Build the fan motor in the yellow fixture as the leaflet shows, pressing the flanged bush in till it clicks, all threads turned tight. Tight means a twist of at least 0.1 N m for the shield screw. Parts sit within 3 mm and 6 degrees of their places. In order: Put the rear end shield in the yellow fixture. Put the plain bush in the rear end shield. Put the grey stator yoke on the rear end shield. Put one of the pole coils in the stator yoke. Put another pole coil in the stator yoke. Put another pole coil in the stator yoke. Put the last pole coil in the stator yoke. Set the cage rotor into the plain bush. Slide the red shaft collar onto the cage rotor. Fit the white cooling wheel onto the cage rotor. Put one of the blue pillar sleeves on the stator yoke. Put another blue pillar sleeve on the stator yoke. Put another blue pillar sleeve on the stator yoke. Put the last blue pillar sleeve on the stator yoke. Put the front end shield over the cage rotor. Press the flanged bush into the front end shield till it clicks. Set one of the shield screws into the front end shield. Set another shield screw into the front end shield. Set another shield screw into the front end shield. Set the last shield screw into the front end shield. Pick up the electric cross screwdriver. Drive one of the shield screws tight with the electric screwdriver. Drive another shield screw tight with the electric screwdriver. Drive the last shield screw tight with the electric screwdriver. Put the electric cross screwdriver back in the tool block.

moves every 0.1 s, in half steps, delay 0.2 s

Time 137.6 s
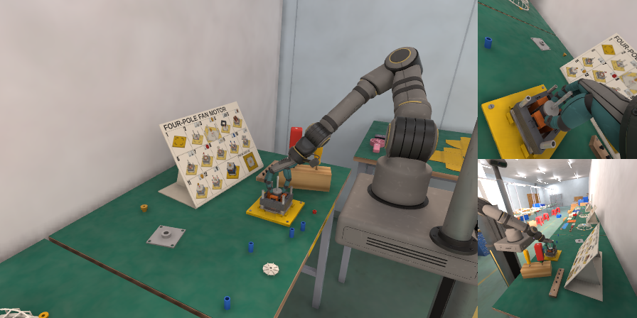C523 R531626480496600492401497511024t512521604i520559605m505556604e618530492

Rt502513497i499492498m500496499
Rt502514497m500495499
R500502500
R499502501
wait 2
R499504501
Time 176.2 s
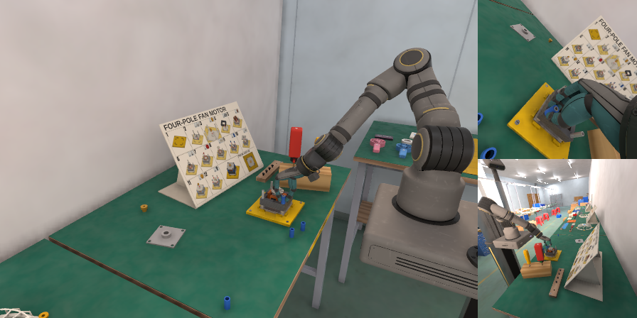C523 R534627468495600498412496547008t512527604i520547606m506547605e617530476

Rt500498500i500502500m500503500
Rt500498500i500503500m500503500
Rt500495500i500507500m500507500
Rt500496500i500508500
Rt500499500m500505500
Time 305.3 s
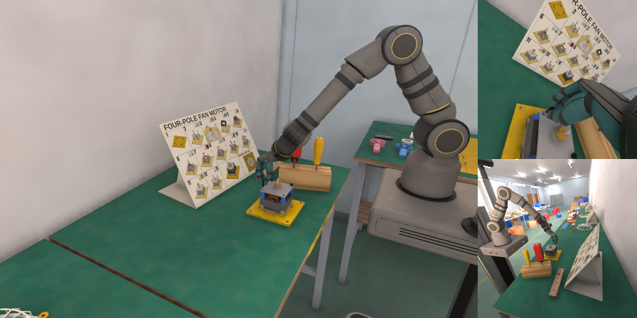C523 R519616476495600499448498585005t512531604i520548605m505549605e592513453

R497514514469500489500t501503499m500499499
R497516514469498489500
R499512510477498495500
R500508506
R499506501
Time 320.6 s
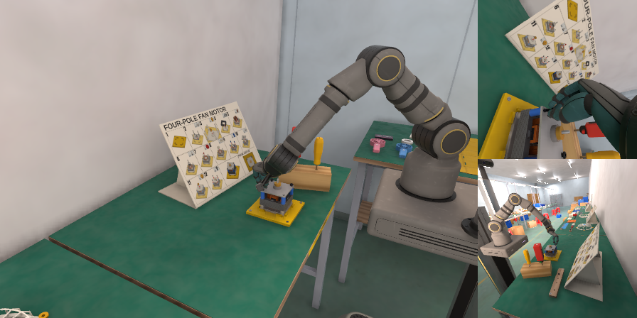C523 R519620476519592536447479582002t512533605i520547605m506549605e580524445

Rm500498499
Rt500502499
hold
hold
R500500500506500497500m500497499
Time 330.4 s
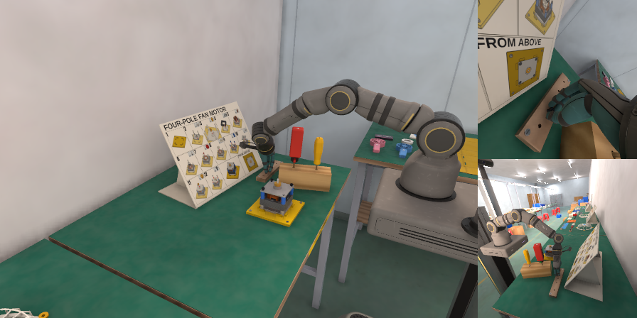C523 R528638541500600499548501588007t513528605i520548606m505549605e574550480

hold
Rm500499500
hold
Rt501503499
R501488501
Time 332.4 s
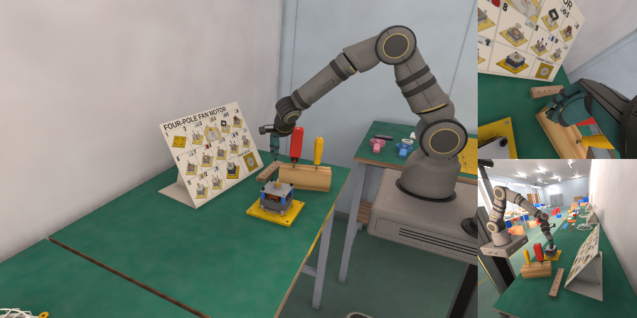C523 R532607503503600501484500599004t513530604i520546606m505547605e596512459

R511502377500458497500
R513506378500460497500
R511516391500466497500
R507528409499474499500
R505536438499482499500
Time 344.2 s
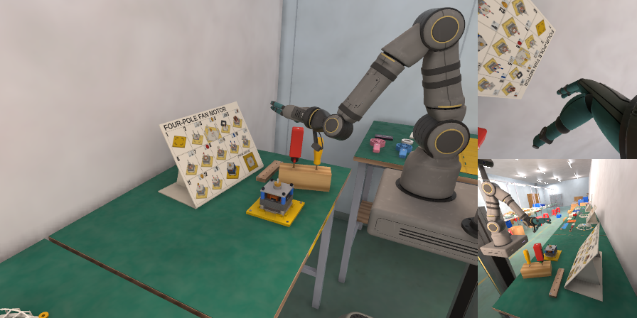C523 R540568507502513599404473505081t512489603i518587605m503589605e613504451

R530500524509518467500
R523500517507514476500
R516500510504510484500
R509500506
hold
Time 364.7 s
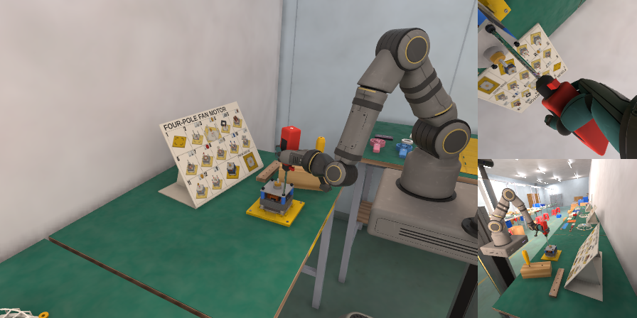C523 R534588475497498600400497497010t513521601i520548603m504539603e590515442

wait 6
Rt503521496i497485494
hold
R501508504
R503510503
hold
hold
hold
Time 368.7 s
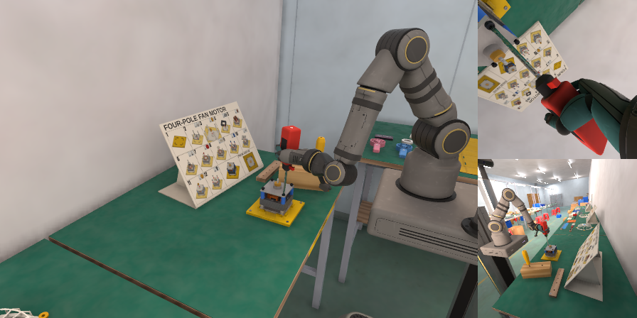C523 R534588476497498600400497496008t515523600i522547602m504540604e591515442

R501498501499488496500
R501498501499490496500
R503496503500492497500
R503494503
R503490503
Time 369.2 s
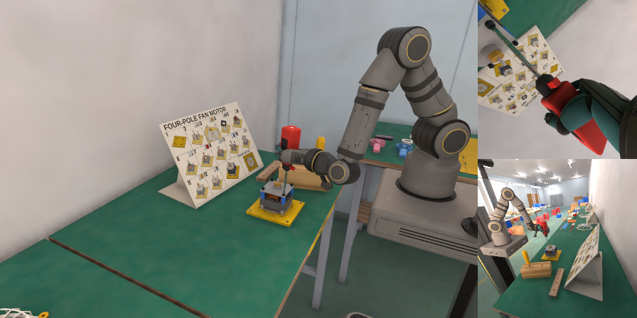C523 R533588476489497599401497489008t515523600i522547602m504540604e592514443

R501490501
R501492501
hold
hold
R501498501499500499500
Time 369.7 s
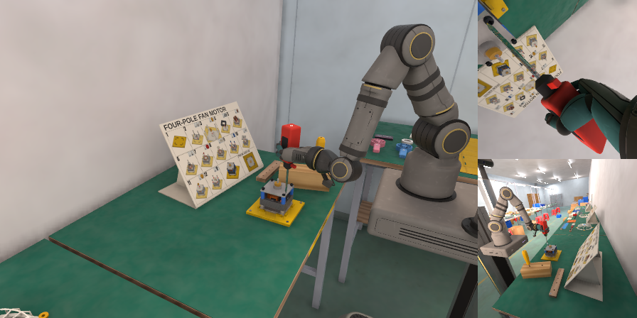C523 R534586476487497599401498487008t514523600i523547602m504540604e594512443

hold
hold
R500484503
R494468506499502501500
R475460517499506501500
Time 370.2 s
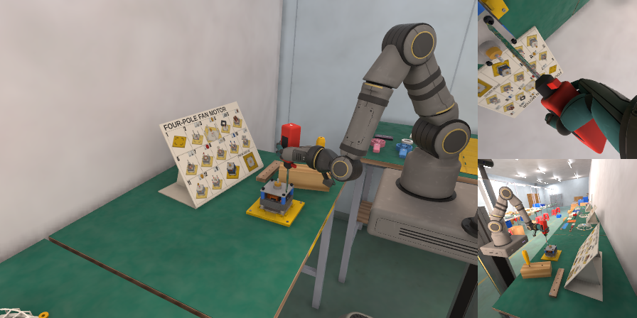C523 R534586476487497599401499487008t514523600i523547602m504540604e594512443

R452464529499510499500
R430476541499512499500
R421490543500512500500
R433510538500510500500
R451526528500506500500
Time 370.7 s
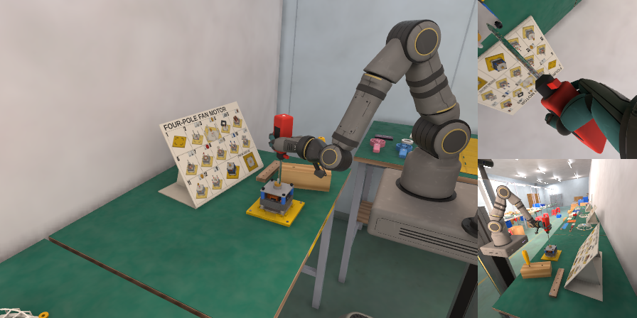C523 R525580480493498600400499493008t514523600i523547602m504540604e594512445

R473534516
R489532509
R497520503497500500500
R500510503
hold
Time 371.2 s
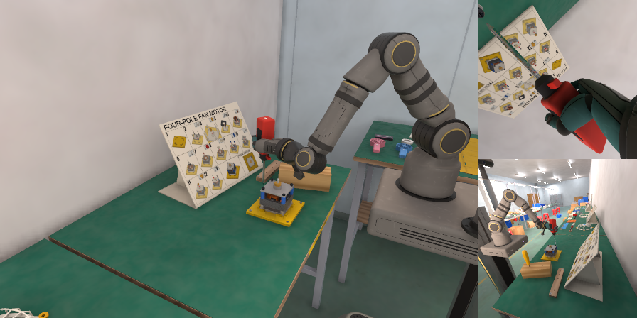C523 R517585485497497600400499497008t514523600i523547602m504540604e586518446

hold
R501498501500500500500
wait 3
R501498499
hold
hold
R501500501
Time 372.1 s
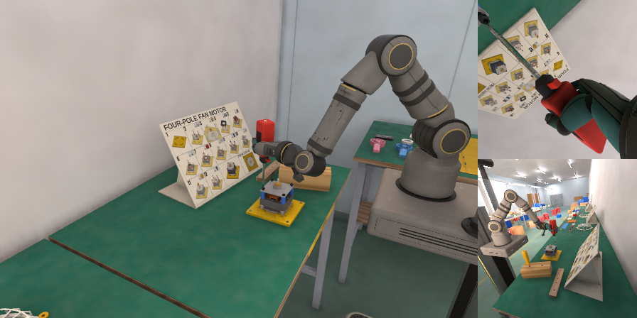C523 R517586485498497600400499498008t514523600i523547602m504540604e586518445

R501502501
R501504501
R500504503
R500504503
R500504503
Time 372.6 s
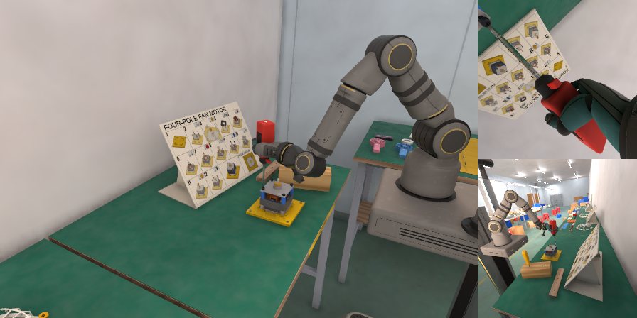C523 R517587484498497600400499498008t514523600i523547602m504540604e586518445

hold
Rt501521495i494485494m501487493
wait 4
R501504501
hold
hold
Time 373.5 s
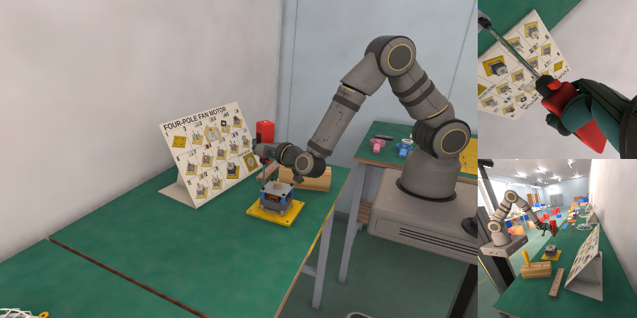C523 R517587485498498600400498498008t513523600i523547602m504540604e585519445

hold
Rt503522495i494485493
hold
hold
hold
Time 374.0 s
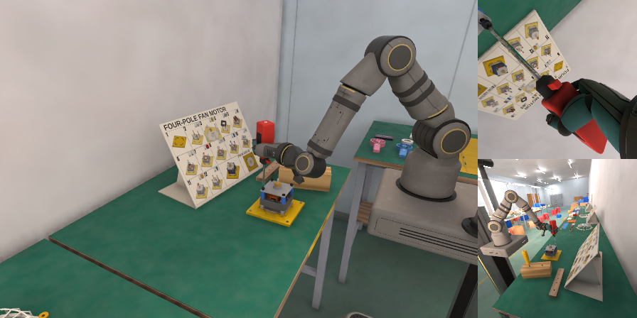C523 R518587484498498600400499498007t512523600i517546602m503540604e585519445

hold
hold
R499500504
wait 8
R497502503
hold
hold
hold
hold
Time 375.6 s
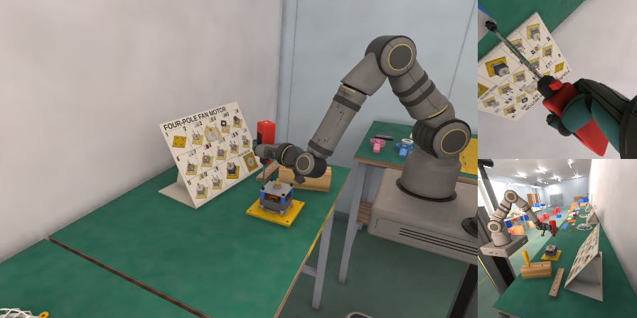C523 R518588484497498600400500497007t511523600i516546601m503540604e585519445

hold
hold
hold
hold
Rt503521495i500486495m502489494
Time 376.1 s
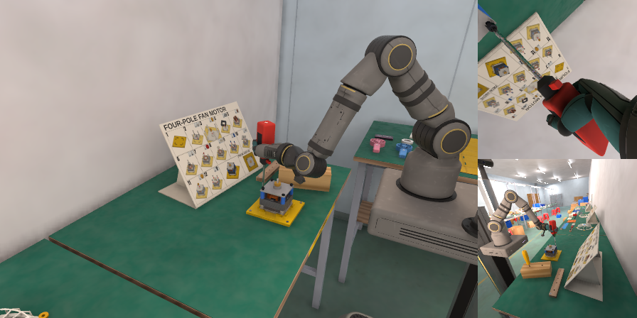C523 R518588484497499600400500497007t511523600i516546601m503540604e585519445

hold
R497502503
Ri502483493m502490495
hold
Ri501484493
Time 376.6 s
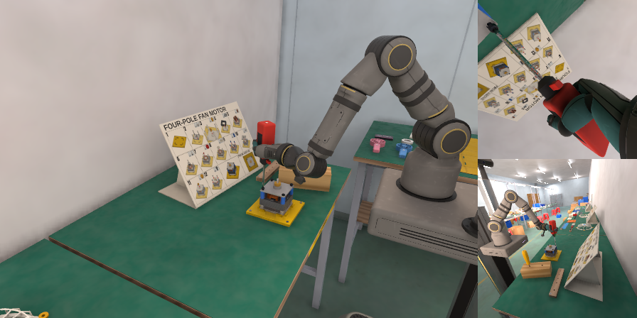C523 R518588484497499600400500497008t510523600i515547602m503539603e585519445

R500504503i498487495
hold
Ri500485494
Ri499486495
R500504503
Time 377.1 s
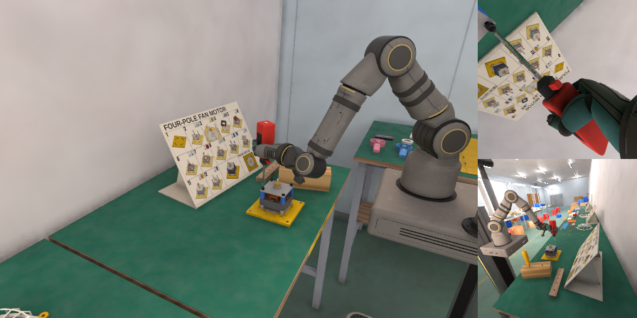C523 R517588484497498600400499497008t511523600i518547602m503540603e585519445

hold
hold
hold
hold
Ri499484494m501490496
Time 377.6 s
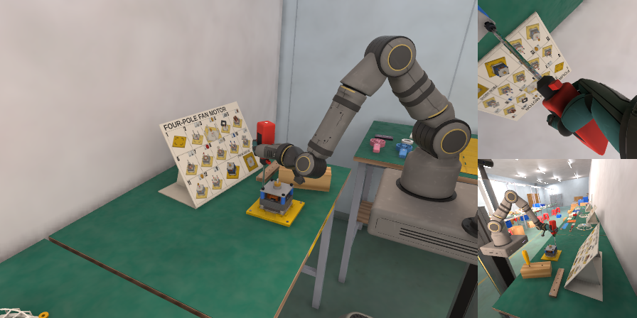C523 R518588484497499600400499497008t511523600i518548603m503540603e585519445

R499504504
hold
Ri499484493m501487493
hold
hold
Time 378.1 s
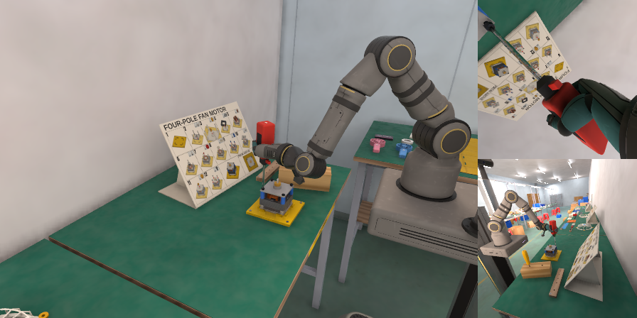C523 R517588485498498600400499497009t511523600i518548603m504541605e585519445

R499506501i499487495m501489495
hold
hold
Ri497489496m501488493
hold
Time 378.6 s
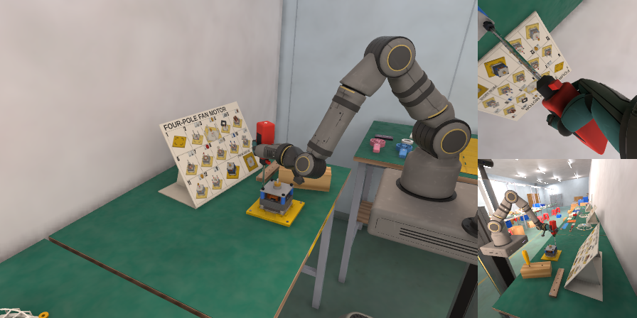C523 R517588484498498600400499498008t511523600i520547602m504541605e585519445

hold
Rt504521495i499485494m501490495
hold
hold
R500506503t504521495i498488496m501491496
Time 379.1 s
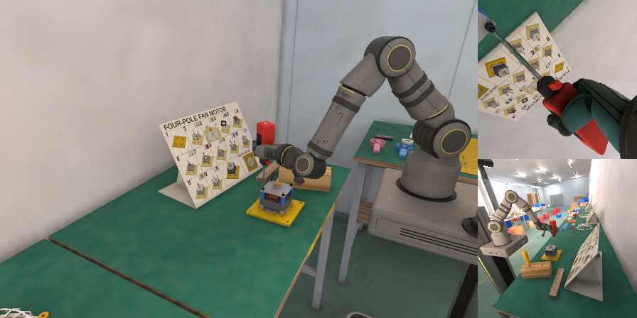C523 R517588484497499600400499497008t511523600i519547602m503539603e585519445

hold
hold
hold
hold
R500506503
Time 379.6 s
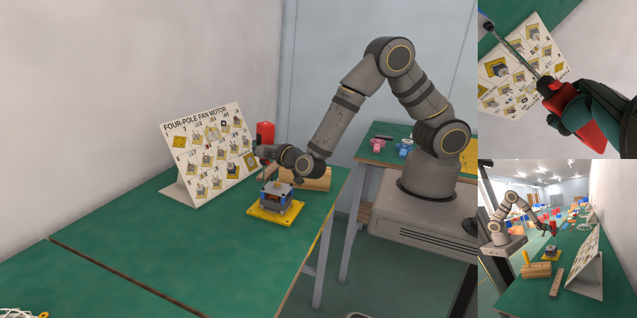C523 R517588484498499600400499498008t512523600i520548603m503540604e585519445

hold
hold
hold
hold
hold
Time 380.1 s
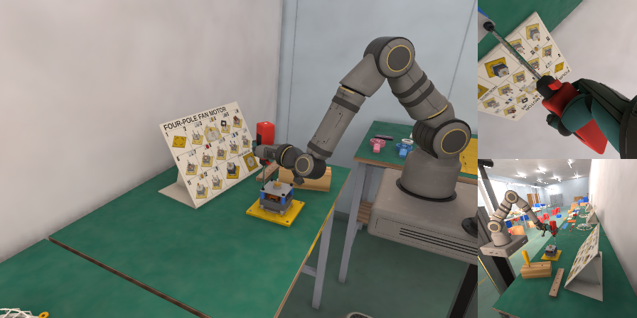C523 R517588484498499600400499498008t512523600i520548603m503540604e585519445

hold
hold
hold
hold
hold
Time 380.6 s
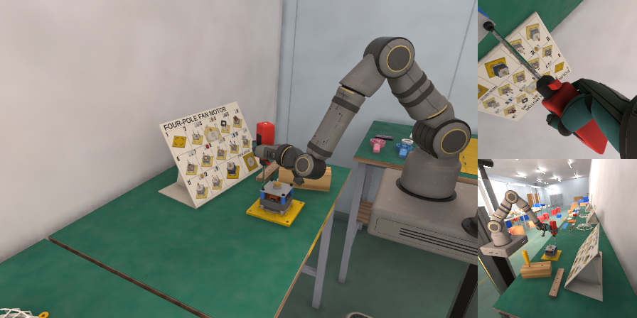C523 R517588484498498600400499498008t512523600i520548603m503540604e585519445

hold
Rt504521495i497486494
hold
hold
Ri499485494m501490496
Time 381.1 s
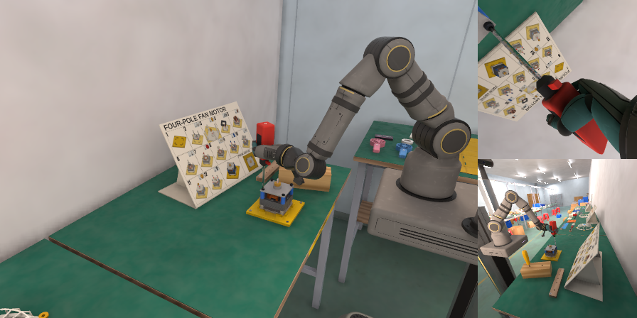C523 R517588484497498600400499497008t512523600i519547603m503540604e585519445

hold
Ri498488495
Ri495493498m501489494
hold
Ri497489496m501488493
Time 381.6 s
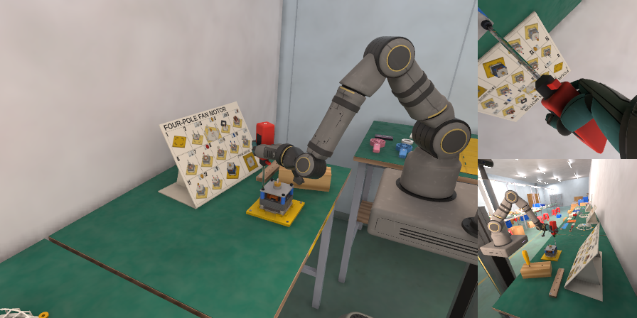C523 R517588485496498600400498496008t513523600i521547602m504541605e585519445

Ri497485494m501488494
R499500501
R499498501i498484494m501489496
R499496501i500482492m501489495
R499494501
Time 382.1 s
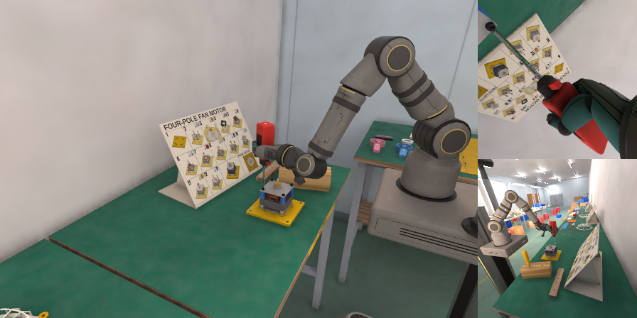C523 R517589485496499600400500496008t512524600i516548602m504541604e585519446

R499494501501500504500
R497496503501498504500i499486495
R497496503500494503500
R499496501499492504500
R497494503499490504500i500484493
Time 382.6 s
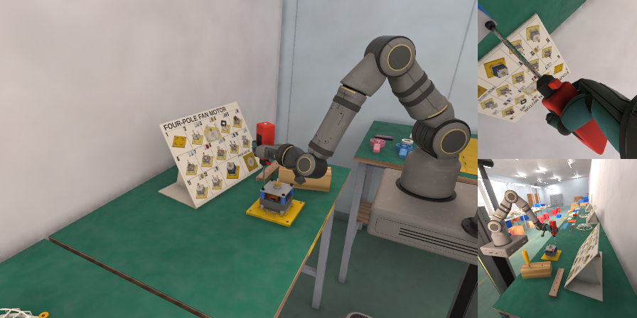C523 R517588484494498600400500494007t513524600i517547602m503541604e585519446

R497494503499490504500
R497494503t503520495i500482492
R499494501500496503500t501520495i502481492m501490496
R500492500i501483493m501491496
R501490501i499486495m501489495
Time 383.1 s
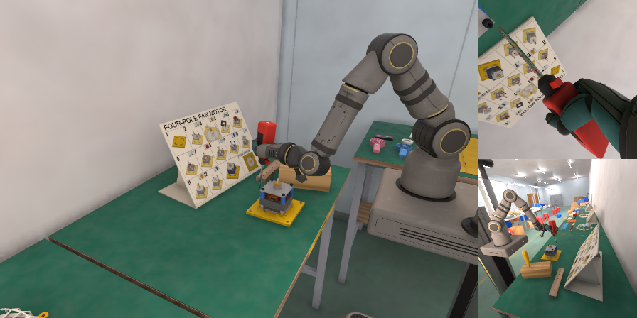C523 R516588485488498599401499488007t514524600i517547602m503540604e587517446

R501492501m501487493
Rt500520495i498487495m501486492
Ri497489496m501488493
Ri497488496m501490495
Ri498485494m501491496
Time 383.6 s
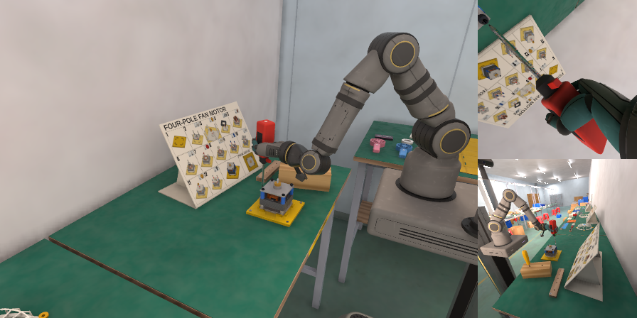C523 R516586484487497599401498487007t514524600i519548602m503540604e587517446

R500496503
R503478506500502500500i500482492m501490495
R507460513500504500500t500520495i502480490
R526456536499508499500i502481492m501490496
R545468566499512499500i500485494m501491496
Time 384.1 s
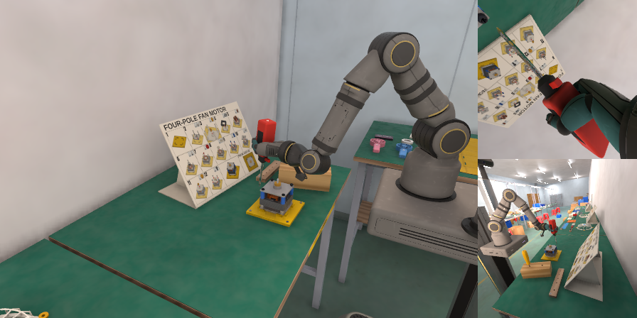C523 R516585485488497599401498488007t513524600i516548602m503540604e589515446

R553490580500514500500i499487496m501490495
R550510574500514500500t500520495i500485494m501488494
R535526550499510501500i501483493
R517534525i498485494
R507528510
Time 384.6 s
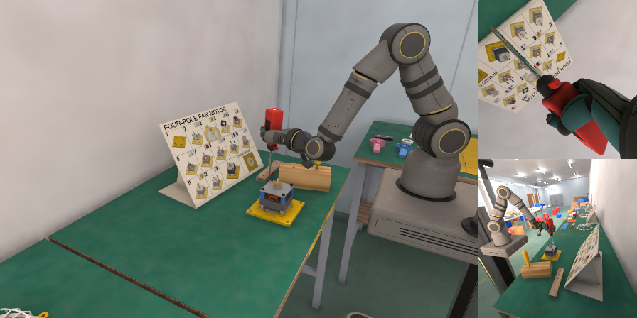C523 R526581498496497600400499496008t512524600i519548602m504540604e593512450

R501514504500502500500i500483493m501489495
R501504501
hold
Rt500520495i499485494m501488494
hold
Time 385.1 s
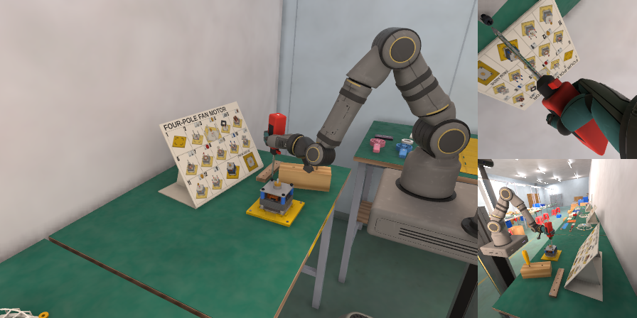C523 R527586500498497600400498498008t512524600i518548602m504541605e590515450

hold
R500500500t500520495i501482492
hold
hold
R500500500i499486495
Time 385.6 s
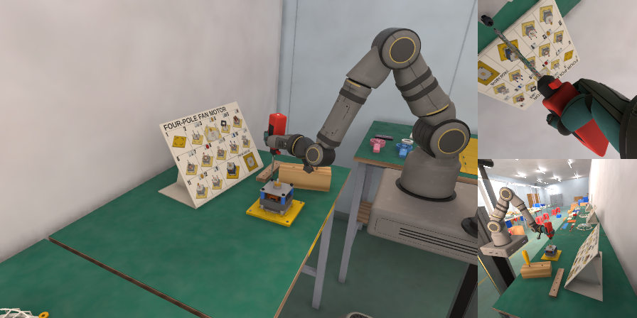C523 R527586499498497600400498498008t512524600i517547602m503541604e590515450

R500502500
hold
hold
Ri499484493
hold
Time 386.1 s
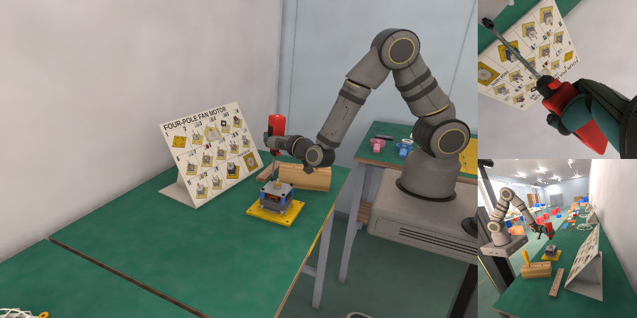C523 R527586499498497600400498498008t512524600i517548603m504541604e589515450

Ri499485494
Ri497489496m501487493
R500498500i496491498
R501498499
Ri498485494m501488494
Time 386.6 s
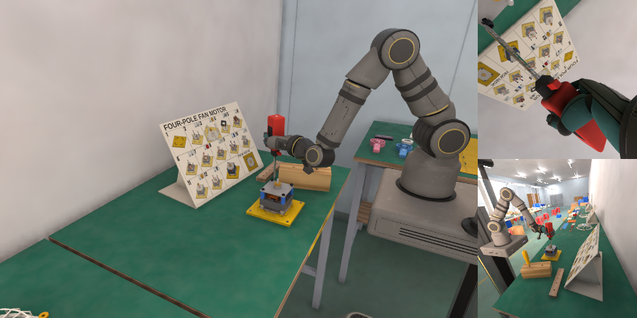C523 R527586499498497600400498498008t511523600i520547602m504540604e590515450

Ri499482492m501489495
R501500501
hold
R501502501i502481491m501490495
R500504500
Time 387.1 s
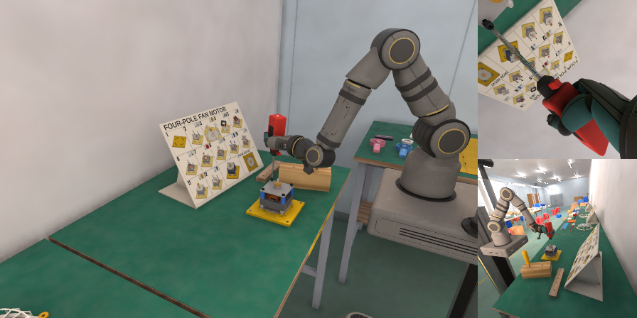C523 R527586499498497600400498498008t511523600i514548602m503540604e590515450

R500504500
R501504501i500486495m501488494
R501504501
Ri498488496
Ri497490497m501489495
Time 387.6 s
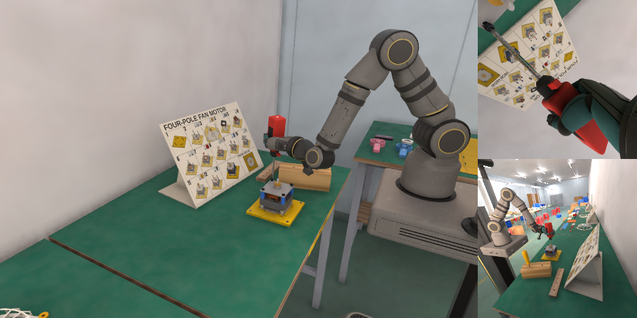C523 R527587499498497600400497498008t511523600i520547602m504540604e589516450

Ri497488496
Ri499484493m501489495
hold
hold
Ri499485494m501487493
R501502501
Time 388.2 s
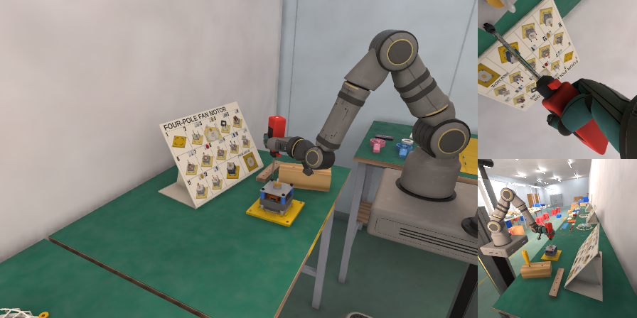C523 R527587499498497600400497498008t511524600i518547602m504540604e589516450

hold
Ri498486495m501489495
hold
Rt502520496i499484494
Ri501481491
hold
R500502503
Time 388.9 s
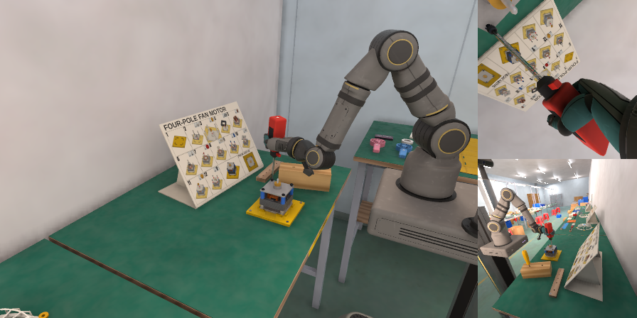C523 R527588498498498600400498498009t510523600i515548603m503541604e589516450

Rt502521495i499485494
hold
Ri498488496m501488494
Ri496492498
Ri496490497m501487493
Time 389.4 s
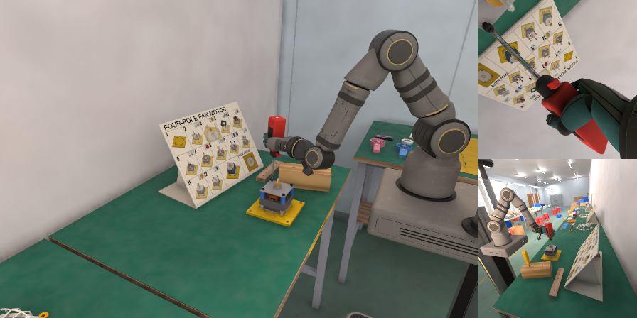C523 R527587499498497600400497498008t512523601i522547602m504541605e588516450

Ri498485494
hold
Rm501488494
Ri496489496
hold
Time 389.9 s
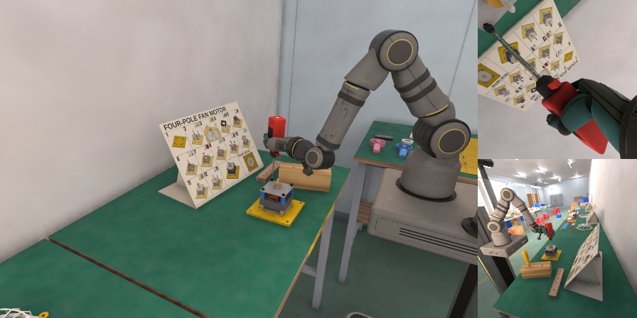C523 R527587499498497600400497498008t512523601i521548603m504540604e589516450

hold
R501504501t502520495i498484494
hold
hold
hold
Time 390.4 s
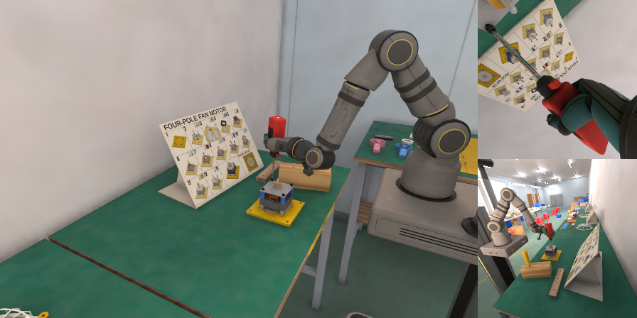C523 R527588499498498600400498498008t511524600i518549603m504540604e589516450

hold
hold
hold
R500504503
hold
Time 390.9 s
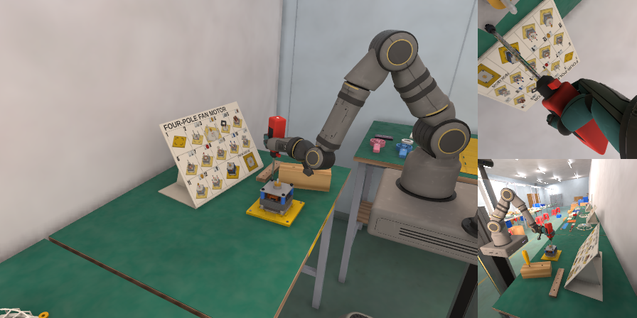C523 R527588499498498600400498498008t511524600i518549603m504540604e588516450

hold
R501504501
hold
hold
hold
